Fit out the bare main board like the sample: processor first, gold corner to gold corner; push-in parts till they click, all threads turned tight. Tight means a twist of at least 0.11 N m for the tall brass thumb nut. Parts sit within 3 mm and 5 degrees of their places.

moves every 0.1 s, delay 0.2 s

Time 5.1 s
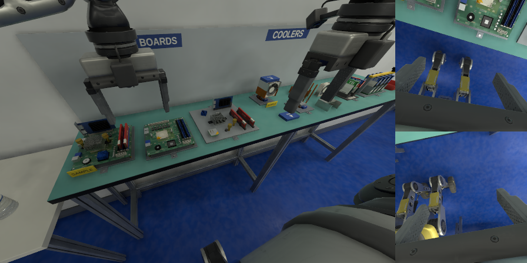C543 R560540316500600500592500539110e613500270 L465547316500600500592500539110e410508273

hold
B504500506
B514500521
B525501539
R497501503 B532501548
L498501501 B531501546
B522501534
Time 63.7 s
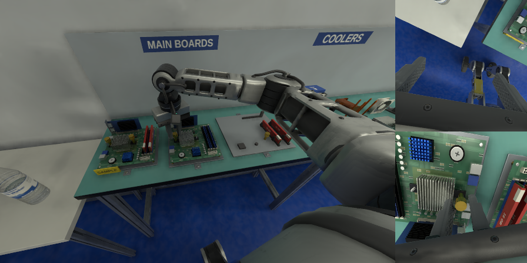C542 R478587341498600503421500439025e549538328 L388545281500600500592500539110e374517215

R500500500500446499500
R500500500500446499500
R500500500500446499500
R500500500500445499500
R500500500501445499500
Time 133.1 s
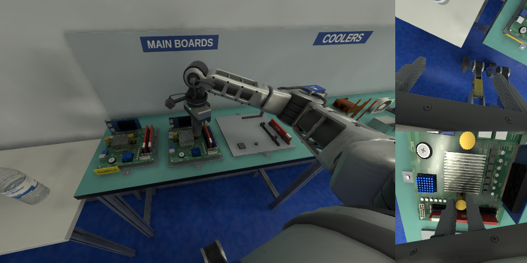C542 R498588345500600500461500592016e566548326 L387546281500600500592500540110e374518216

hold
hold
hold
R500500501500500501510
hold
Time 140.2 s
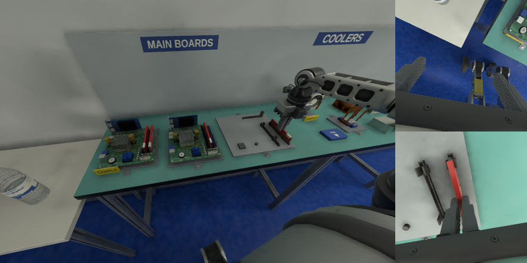C542 R589594359500600500598500518006e614533292 L388546281500600500592500540110e374518216

R474485498
R458490496
R450495495e490504517
R448498494e488503519
R447499494e484507521
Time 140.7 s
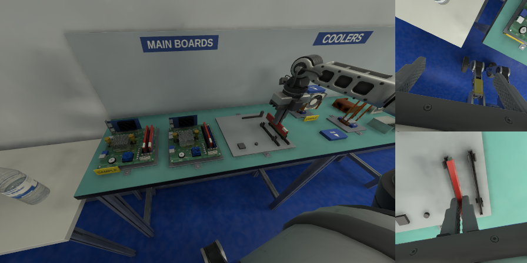C542 R579586358500600500598500518006e612534294 L387546281500600500592500540110e374518216

R447500494e481509523
R448501494
R448500494
R447499495
R447499495
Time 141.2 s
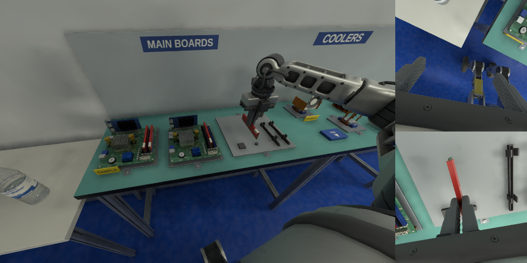C542 R550585355500600500598500518005e603537307 L388546281500600500592500540110e374518216

R448501494
R451503494
R462506496
R475508498
R489506499
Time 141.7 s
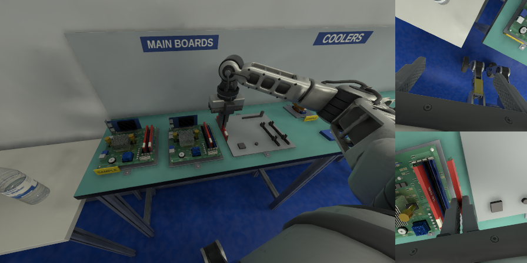C542 R521586352500600500598500518005e584542320 L388546281500600500592500540110e374518216

hold
hold
R500500500
hold
R500503499504500501500
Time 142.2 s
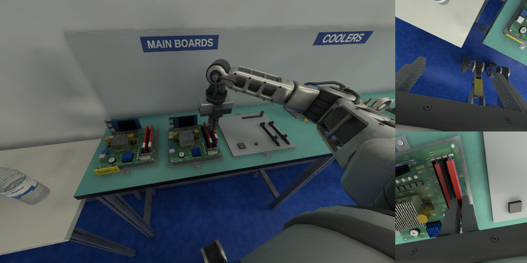C542 R514588351500600500598500518005e579543322 L387546281500600500592500540110e374518216

R500505498507500501500
R500506499505500501500
R500505500
R500504499
R501504498
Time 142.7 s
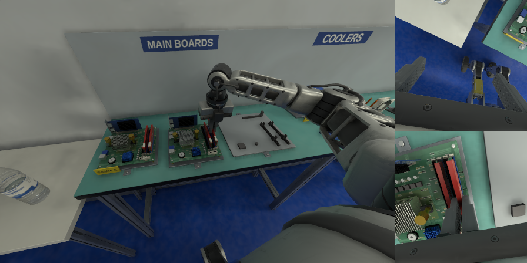C542 R514590351498600507598500518005e581544321 L387546281500600500592500540110e374518216

R501506498
R502510498
R502513498497500499500
R503517499495500498500
R503521499494500498500
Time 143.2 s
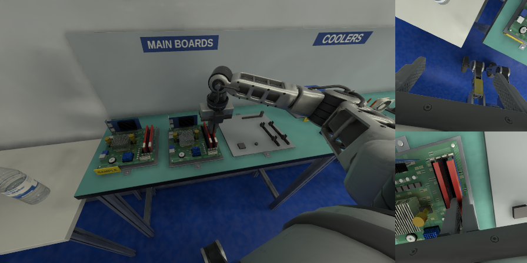C542 R514591351497600508598501518006e582545321 L387546281500600500592500540110e374518216

R504523499494500498500
R504523499495500498500
R504520498
R503514498
R502508499
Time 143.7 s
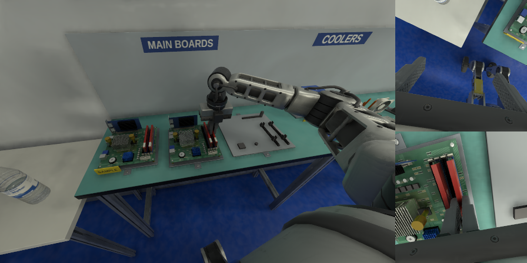C542 R514592351498600502598502518006e581545321 L388545281500600500592500539110e374517216

R501503499
R500499500
R500498500
R500497500
hold
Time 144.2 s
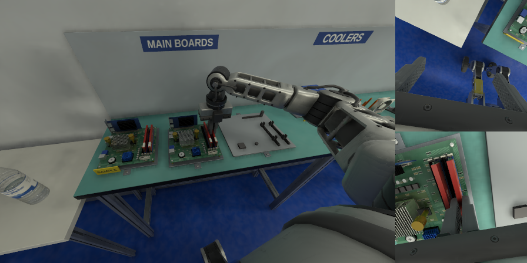C542 R514592351499600501598501518006e580545321 L387546281500600500592500540110e374518216

hold
R500500500500500500500
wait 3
R500500500500500500510
R500500500500500500504
hold
hold
R500496500
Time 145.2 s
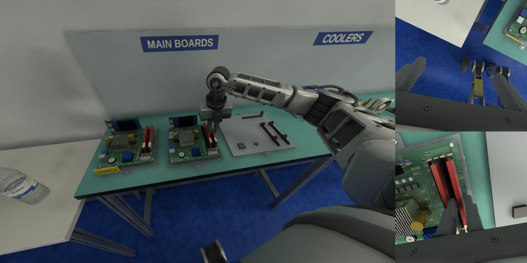C542 R514592351499600501598501518009e580545321 L388546281500600500592500540110e374518216

R501485500499500499500
R507475499
R521470499
R534469498500500500540
R541470497500500500540
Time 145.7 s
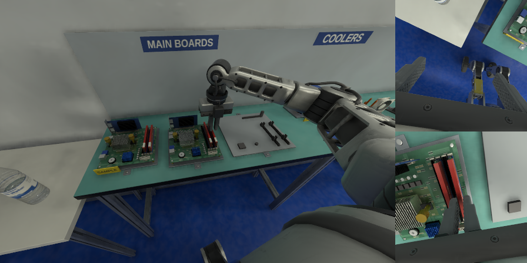C542 R515586351500600500598500518009e580543322 L387546281500600500592500540110e374518216

R544472497499500500540
R545474498499500500540
R542479498500500500538
R533488498
R521496499
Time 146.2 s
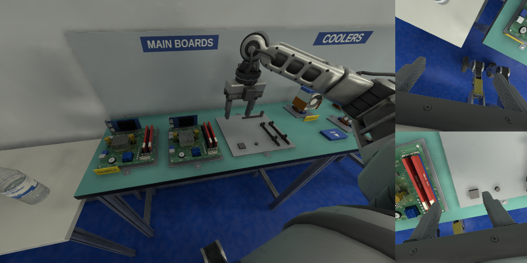C542 R537570350499600500598501518081e596536313 L387546281500600500592500540110e374518216

R509500499
hold
hold
hold
hold
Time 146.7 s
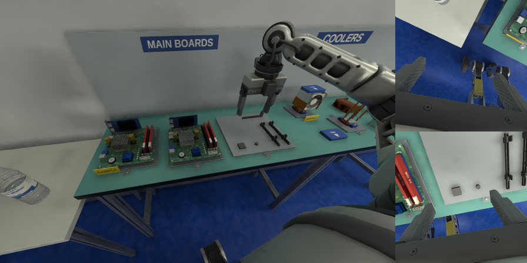C542 R548567349499600500598501518090e603534307 L387546281500600500592500540110e374518216

hold
hold
hold
hold
hold
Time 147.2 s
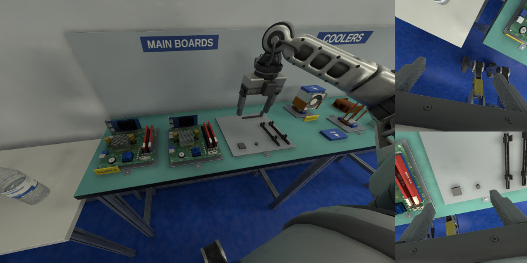C542 R548567349500600500598500518090e602534307 L387546281500600500592500540110e374518216

hold
hold
hold
hold
hold
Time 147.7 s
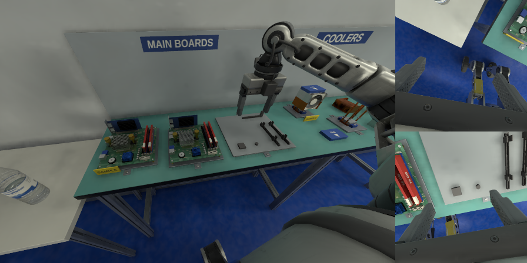C542 R548567349500600500598500518090e602534307 L387546281500600500592500540110e374518216

done
